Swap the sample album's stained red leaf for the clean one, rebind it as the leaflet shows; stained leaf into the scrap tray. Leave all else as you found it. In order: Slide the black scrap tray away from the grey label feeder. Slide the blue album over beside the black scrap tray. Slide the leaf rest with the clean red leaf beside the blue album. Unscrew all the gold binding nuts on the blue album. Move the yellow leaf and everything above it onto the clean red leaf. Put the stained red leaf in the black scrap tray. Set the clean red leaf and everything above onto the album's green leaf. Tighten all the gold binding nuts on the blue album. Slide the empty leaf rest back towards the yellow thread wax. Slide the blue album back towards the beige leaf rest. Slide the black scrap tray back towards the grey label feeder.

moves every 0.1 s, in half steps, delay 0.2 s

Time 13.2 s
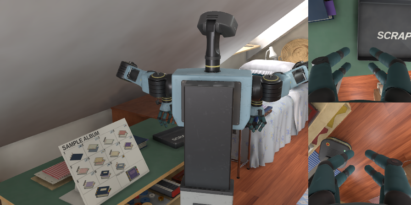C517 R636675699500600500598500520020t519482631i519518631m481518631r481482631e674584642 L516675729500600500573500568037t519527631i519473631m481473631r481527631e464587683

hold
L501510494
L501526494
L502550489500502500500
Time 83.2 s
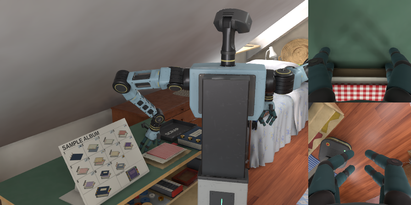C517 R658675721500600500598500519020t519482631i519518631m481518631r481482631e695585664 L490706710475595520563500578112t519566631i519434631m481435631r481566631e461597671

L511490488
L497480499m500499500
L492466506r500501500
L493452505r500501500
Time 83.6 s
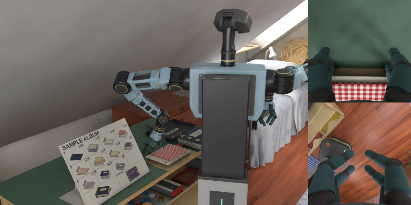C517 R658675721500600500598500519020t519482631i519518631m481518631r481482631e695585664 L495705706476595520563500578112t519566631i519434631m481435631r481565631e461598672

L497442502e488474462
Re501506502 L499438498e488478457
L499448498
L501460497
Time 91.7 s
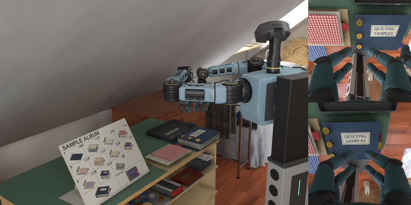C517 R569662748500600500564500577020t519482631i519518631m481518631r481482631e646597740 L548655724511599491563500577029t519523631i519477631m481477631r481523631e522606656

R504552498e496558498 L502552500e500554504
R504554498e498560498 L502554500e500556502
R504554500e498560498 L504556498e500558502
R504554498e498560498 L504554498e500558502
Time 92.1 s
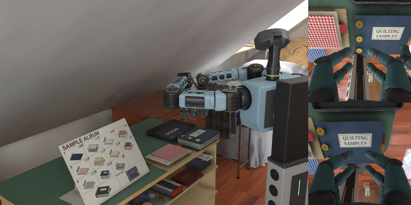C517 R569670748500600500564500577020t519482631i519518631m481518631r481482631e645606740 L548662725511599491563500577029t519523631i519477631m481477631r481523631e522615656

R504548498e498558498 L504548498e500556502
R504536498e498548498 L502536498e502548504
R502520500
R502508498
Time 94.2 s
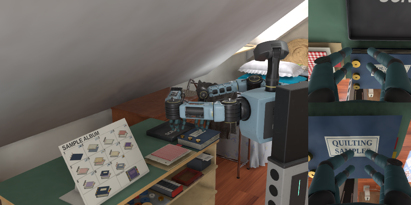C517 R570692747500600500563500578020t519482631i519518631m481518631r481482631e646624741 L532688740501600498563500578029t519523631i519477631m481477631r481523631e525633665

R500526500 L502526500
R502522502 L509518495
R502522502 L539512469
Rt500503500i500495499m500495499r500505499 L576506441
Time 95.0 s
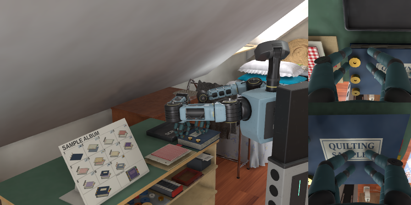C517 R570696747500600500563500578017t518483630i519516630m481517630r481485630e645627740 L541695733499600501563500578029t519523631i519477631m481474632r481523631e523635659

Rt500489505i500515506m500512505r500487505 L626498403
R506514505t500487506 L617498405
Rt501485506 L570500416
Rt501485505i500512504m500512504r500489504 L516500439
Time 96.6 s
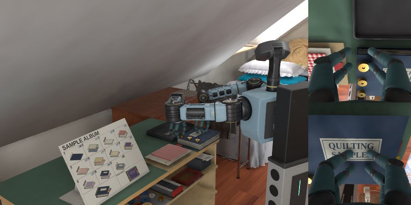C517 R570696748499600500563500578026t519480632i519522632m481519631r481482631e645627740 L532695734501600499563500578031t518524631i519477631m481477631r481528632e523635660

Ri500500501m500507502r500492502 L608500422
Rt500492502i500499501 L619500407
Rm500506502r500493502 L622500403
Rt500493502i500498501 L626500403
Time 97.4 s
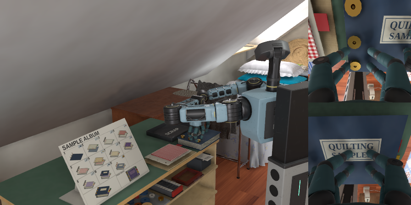C517 R570696748500600501563500578026t518479632i519521632m481520632r481481631e645627740 L561695717499600501563500578032t519523631i519475631m481473632r481523631e521635652

Ri500495499m500504501r500495501 L455500490
Rt501497501m500504501 L414500540i500501500
Rt501498501m500503501 L390500578
Rt501498501r500496501 L379502595
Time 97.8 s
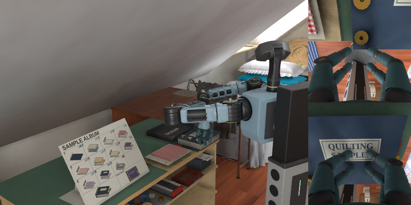C517 R570696748499600500563500578025t518479632i519520632m481520631r481480631e645627740 L567695706499600501563500578030t519523631i519477631m481477631r481523631e521635646

Rt501499501m500502501 L376502599
Rr500497501 L374500599e507494553
Rt501500501 L376500599
Rt501500501m500501501r500498501 L383500594
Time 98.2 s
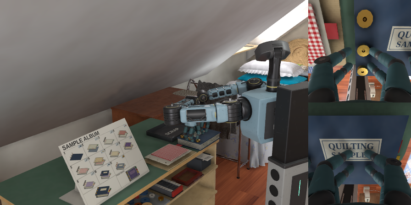C517 R570696748499600500563500578022t518479631i519517631m481520631r481480631e644627740 L549695720501600499563500578032t518525632i519477631m481477631r481524631e521635650

Rt501501501r500498502 L415500566
L452500536
Rt501501501m500499502r500498502
Rt501501501i500501500
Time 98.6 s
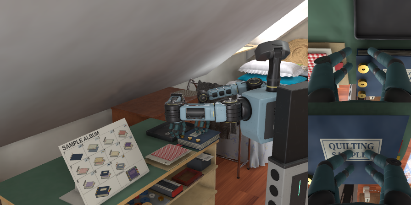C517 R569696747499600500563500578021t519480631i519517631m481520631r481481631e644627740 L530695735501600499563500578030t519523631i519477631m481477631r481525632e523634660

Rm500498501r500498501
Rt500502500m500497501 L500500502
Ri500501500m500497500
hold
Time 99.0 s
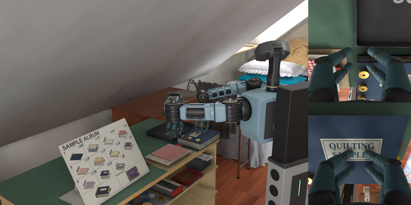C517 R569696747500600500562500578021t519480632i519517631m481521632r481481632e644627740 L528695737500600500563500578030t519523631i519477631m481477631r481523631e523634661

Rm500496500 L498502504
Rt501503499r500499500
Rm500495500
Rm500494499
Rt500503500
Rt500503500r500501501
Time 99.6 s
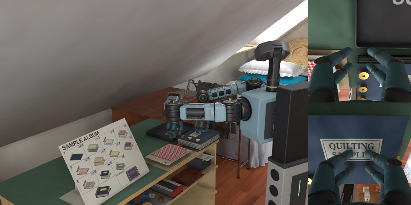C517 R569696747500600500563500578021t519481631i519518631m481520632r481481631e644627739 L527695737500600500563500578030t519523631i519477631m481477631r481523631e523634661

Rm500494500
L507502509
Rm500493499r500501500 L520502524
Rt499503499m500492499 L545502518
Rr500502500 L576500483
L600500441
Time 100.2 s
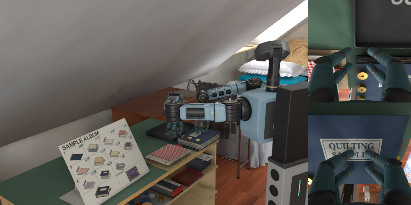C517 R569696747500600500563500578020t519482631i519518631m481520632r481481631e644627739 L528695737500600500563500578030t519523631i519477631m481477631r481523631e524635662

Rm500492499 L613500412
Rr500504500 L624500403
Rt500499500i500501500 L626502401
Rm500491498r500504500 L628502401
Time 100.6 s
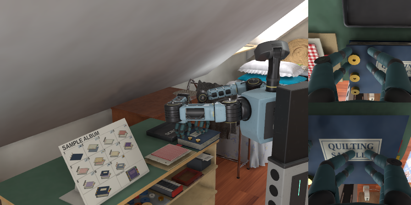C517 R570696748501600500563500578017t518484630i519517631m481519631r481480631e644627739 L540695734499600501563500578029t519523631i519477631m481473632r481523631e523635658

Rt500498501 L624502401
Ri500502501m500492499r500504500 L603500407i500506499e496496478
Rt501497501 L549500424
Rm500503500r500503501 L492500461
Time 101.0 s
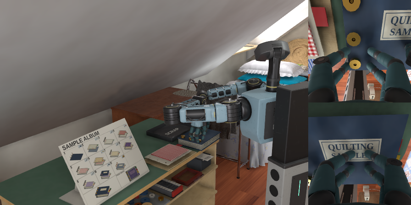C517 R570696747501600500563500578017t518485630i519517630m481516631r481482631e644627739 L563695715499600501563500578032t519523631i519475632m481474631r481523631e521636652

Rt501495501m500506501 L436502514
Rt500495502 L402502559i500500499
Rm500505501 L385500588i500499500
Rt500496502i500501502 L376502597i500499500
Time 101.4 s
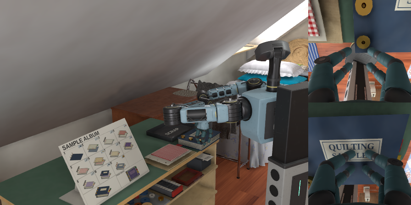C517 R570696747500600500563500578018t519484630i519518630m481514630r481482630e644627739 L565695707500600501563500578030t518523631i519477631m481477631r481523631e521634646

Rm500504501r500502502 L374500601
Rt500495501m500504501 L374500599
Rt500495501 L376500599
Rm500503501r500502501 L399500593
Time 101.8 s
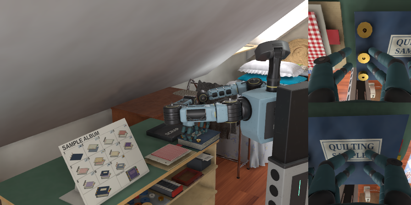C517 R569696747499600500563501578019t519483631i519518631m481517631r481482631e644627740 L546695722501600499563500578031t518524631i519477631m481477631r481525632e521635651

Ri500501501 L452500580
R504524502 L510500543e511496537
Rt500498501 L565500490e498496496
L598500445e488494461
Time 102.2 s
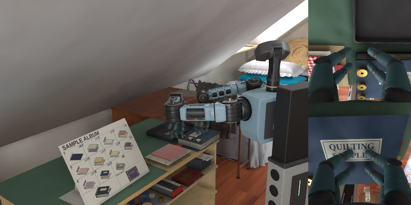C517 R569696747500600500563500578022t519481631i519518631m481519631r481483631e644627740 L530695737501600499563500578030t519523631i519477631m481477631r481524631e524635662

Rt499499501 L614500416
Rm500501501r500501501 L623502405
Rm500501500 L626502403i500502500
L628502403
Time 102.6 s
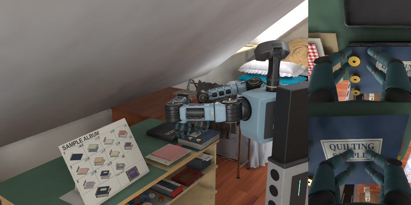C517 R569696747500600500563500578022t519481631i519519631m481519631r481483631e644627740 L540695734499600500563500578030t519523631i519477631m481472632r481523631e523635658

Rt500499500m500500501r500499500 L624500403
Rt500499500m500499500 L601500409i500506499
Ri500499500 L549500422
L492502459
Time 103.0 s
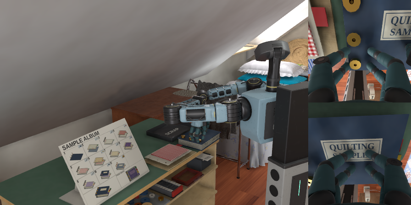C517 R569696747499600500563500578022t518481632i519519631m481519631r481484631e645627740 L563695715499600501563500578032t519523631i519475632m481474631r481523631e521635652

Rt500501500 L436502514
Rr500499501 L402502561i500501500e500492500
L385500588i500499500e502494522
Rt500502501 L377500597i500499500e503494534
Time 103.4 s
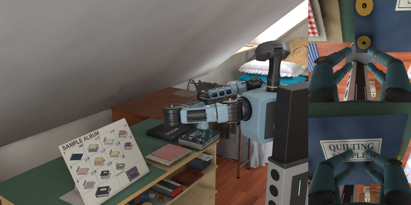C517 R570696747499600500563500578022t518480631i519518631m481519631r481483631e644627740 L565695707500600501563500578030t518524631i519477631m481477631r481523631e521635646

Ri500500501 L374500599e506498547
Rm500500501 L374500599e509498557
Rt500502500r500498501 L376500599
Rt500502500 L397500593
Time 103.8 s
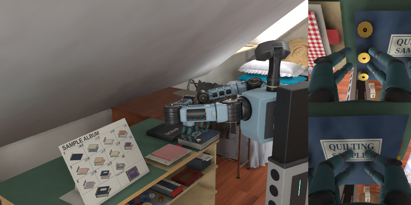C517 R569696747499600500563500578021t518481631i519518631m481518631r481483631e644627740 L546695722501600499563500578031t518524631i519477631m481477631r481525632e521634651

L450500580
Rt500503500m500499501 L510500543
Rr500497501 L565500490
L600500443
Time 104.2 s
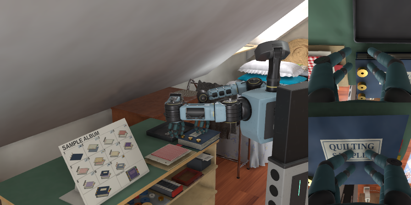C517 R569696747499600500563500578021t518481631i519518631m481518631r481483631e645627740 L530695736501600499563500578031t519523631i519476631m481477631r481525632e524635662

Ri500500499 L614502414
L623502405
Rt500503499 L624502403i500502500
Rt500503499r500496501 L628500403i500505499
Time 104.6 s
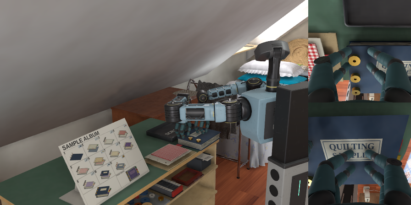C517 R569696747500600501563500578021t519481631i519518631m481519631r481483631e644627740 L542695732499600501563500578032t519523631i519475631m481475631r481523631e523635658

Rm500498500 L624500401i500502500e498498480
L603502407i500505499
Rt500503500i500500501 L551502422
L492502459
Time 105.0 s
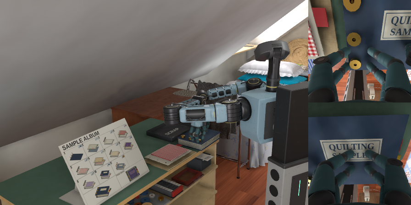C517 R569696747500600500563500578020t519482631i519518631m481518631r481482631e644627740 L560695717499600501563500578032t519523631i519474632m481472632r481523631e521635652

L436500514
L402500561
L387500588
Rm500499501 L379502597
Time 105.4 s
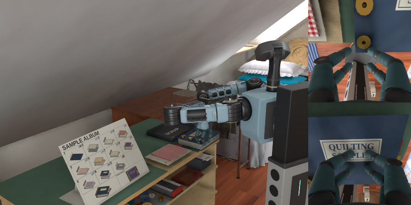C517 R570696747500600500563500578020t519482631i519518631m481518631r481482631e644627739 L565695707500600501563500578030t518523631i519477631m481477631r481523631e521634646

Rt500502500 L376500599
L374500599
L376500599e512496563
L392500584
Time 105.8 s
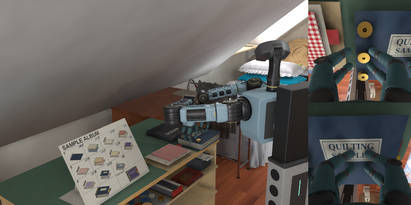C517 R570696747500600500563500578019t519483631i519518631m481517631r481482631e644627739 L546695722501600499563500578031t518524631i519477631m481477631r481525631e521635651

L433500556
Rt500501500m500500501
Ri500501500r500498502
L498500504
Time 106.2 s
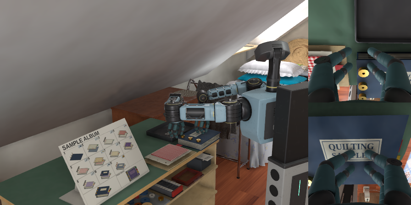C517 R570696747500600500563500578019t519483631i519518631m481517631r481482631e644627740 L529695736501600499563500578030t519523631i519477631m481477631r481524631e523634661

hold
Rt500500501i500501501m500500501 L502500504
L515500513
L532500523
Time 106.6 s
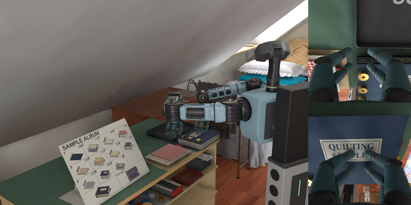C517 R569696747500600500563500578019t519483631i519518631m481518631r481482631e644627739 L527695737500600500563500578030t519523631i519477631m481477631r481523631e523634661

L562500498
Rt500499501 L590502458500498500500
L610502424
Rt500498500 L623502407
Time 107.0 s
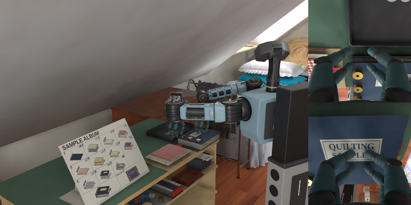C517 R569696747500600500563500578019t519483631i519518631m481518631r481482631e644627740 L532695739500600500563500578030t519523631i519477631m481477631r481523631e524635663

L623500405
L628500403
L626500403
Rt500498500 L621502405e498502484
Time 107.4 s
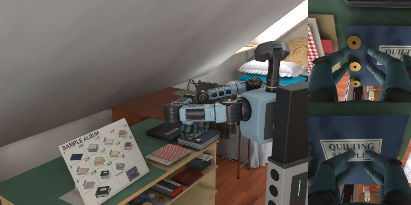C517 R569696747500600500563500578019t519483631i519518631m481518631r481482631e644627740 L550695725499600501562500578032t519523631i519475631m481473632r481523631e522635655

L578502417e496498474
Rt500498501 L524502436e494492455
L461502484
Ri500503501m500501501 L416500536i500501500
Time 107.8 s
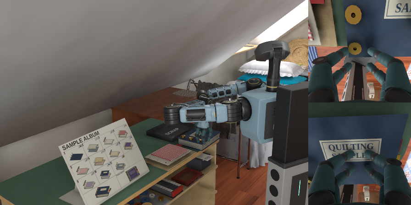C517 R570696747500600500563500578019t518482631i519517631m481518631r481482631e644627739 L569695710499600501562500578033t519523631i519474632m481476631r481523631e521635651

L390500576
L379500595
L376502597
L374500599
